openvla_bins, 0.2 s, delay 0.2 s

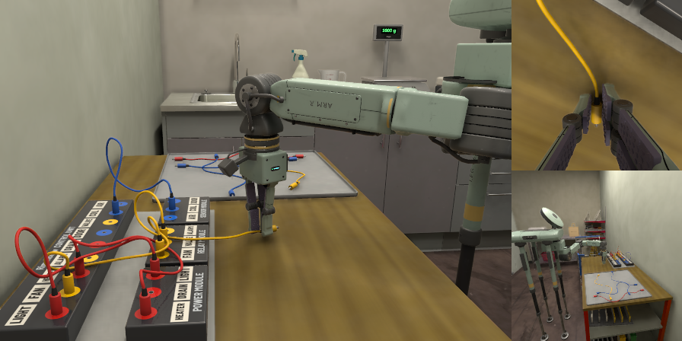R 14 102 851, 2 96 28, -53 -23 82, 13. Base. Camera 357, 0 -96 -27

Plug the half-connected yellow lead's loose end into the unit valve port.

109 92 117 119 125 144 24 128 128 128
